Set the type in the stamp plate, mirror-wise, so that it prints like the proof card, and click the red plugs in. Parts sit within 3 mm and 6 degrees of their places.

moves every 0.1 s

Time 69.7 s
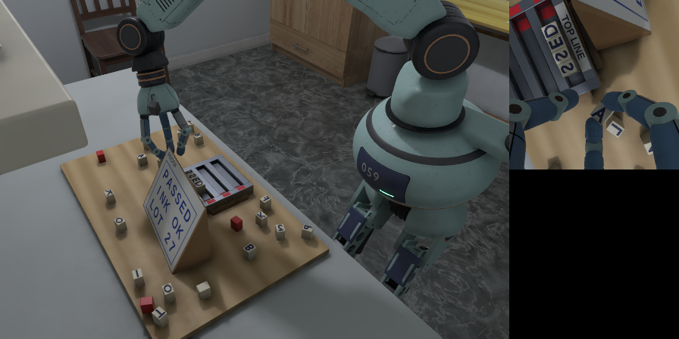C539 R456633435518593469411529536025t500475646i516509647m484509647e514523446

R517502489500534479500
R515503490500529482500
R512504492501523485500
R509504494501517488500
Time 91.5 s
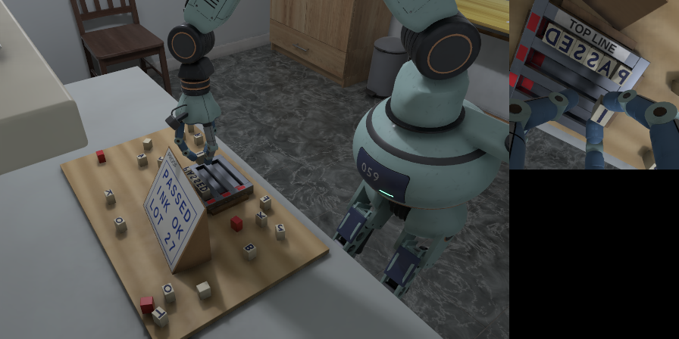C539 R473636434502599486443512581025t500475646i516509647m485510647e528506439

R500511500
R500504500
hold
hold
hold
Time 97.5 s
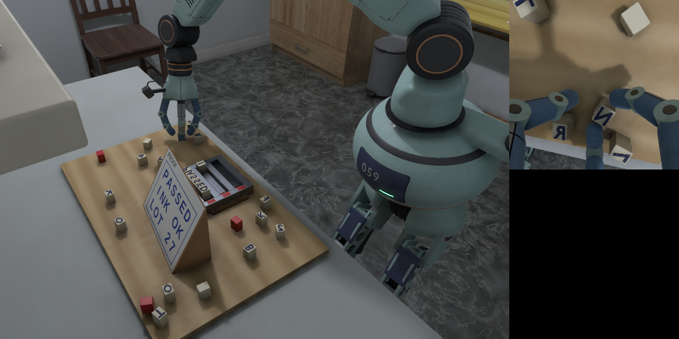C539 R455644472495597475479524595035t500474646i522513647m478513647e515523464

Rm503498500
Ri497498500m504497500
Ri497498500
Ri497498500m504497499
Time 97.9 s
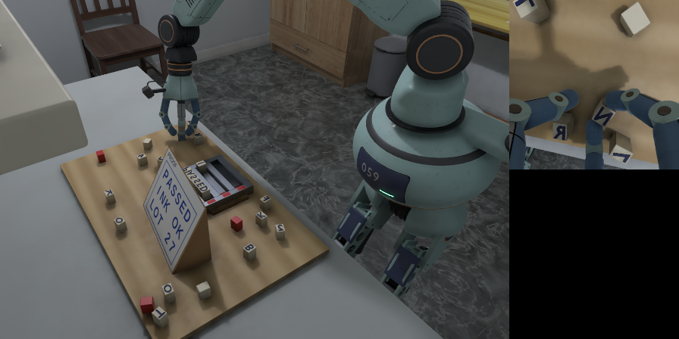C539 R455644472495597475479524595029t500474646i518510647m482511647e515523464

Ri497498500
Ri496499500m504498499
Rm505498498
Ri494500499m506499498
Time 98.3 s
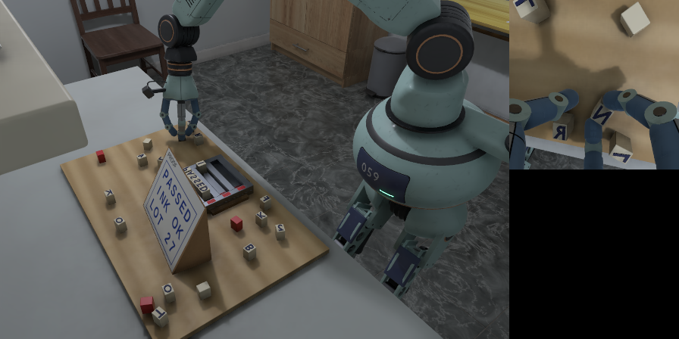C539 R455644472495597475479524595026t500475646i517509648m484508647e515523464

Ri493500498m507499498
Ri492500497m507500498
hold
hold
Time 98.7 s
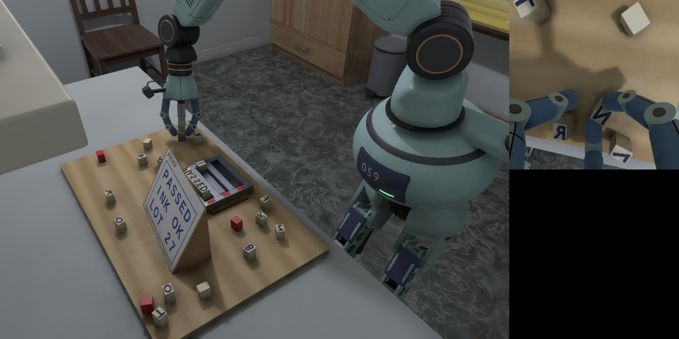C539 R455644472495597475479524595025t500475646i516509647m484509647e515523464

R500498500
R501496499
R503490495500499500500
R505485489500497500500
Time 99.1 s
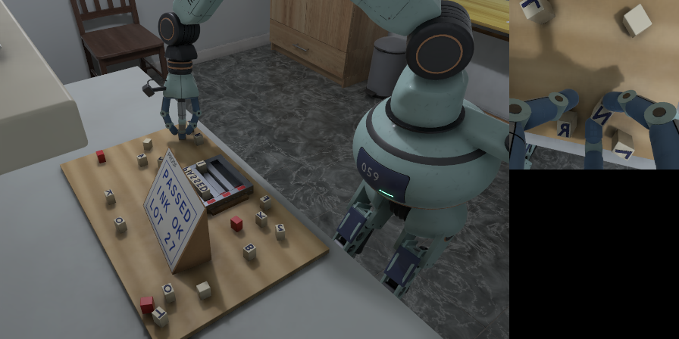C539 R455642471495597474479524595025t500475646i516509647m484509647e516522463

R510484478500494500500
R515485467500491499500
R520485458501489498500
R523486452501487498500
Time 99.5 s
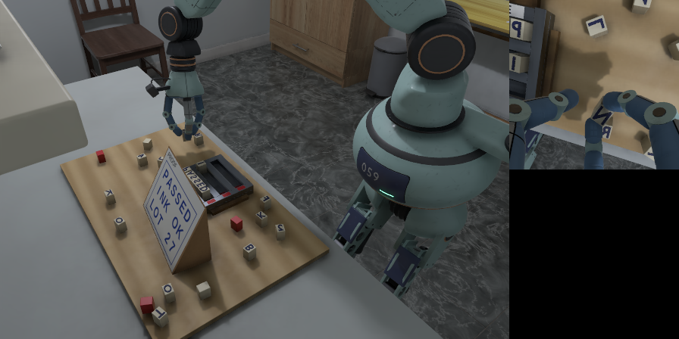C539 R462635457499597475467523591025t500475646i516509647m484509647e521513455

R524488451500486498500
R522491453500487498500
R519495458500489499500
R517500464499490499500
